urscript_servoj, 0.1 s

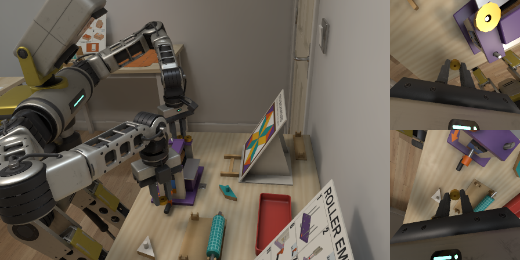R joints 108 60 -106 121 98 -85 -64, 371 -229 906, 0 1 -100, 82 57 0, 24. L joints 112 32 -112 113 104 -74 22, 381 97 897, 0 0 -100, -81 -58 0, 24. Torso joints 336. Base. Camera 534 -863 1456, -9 87 -49, 100 5 -8
servoj([1.8883, 1.0391, -1.8495, 2.1179, 1.7081, -1.4817, -1.1226]) # right
rq_move(200) # right
servoj([1.9523, 0.5508, -1.9527, 1.9778, 1.8119, -1.2905, 0.3787]) # left
rq_move(200) # left
set_torso([0.336])
set_base([0.000, 0.000, 0.0000])

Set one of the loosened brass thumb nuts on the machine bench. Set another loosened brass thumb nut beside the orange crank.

servoj([1.8113, 1.0512, -1.9101, 2.1267, 1.6044, -1.3934, -0.6846]) # right
rq_move(255) # right
servoj([1.8597, 0.5459, -1.9761, 1.9787, 1.7086, -1.2483, -0.0367]) # left
rq_move(255) # left
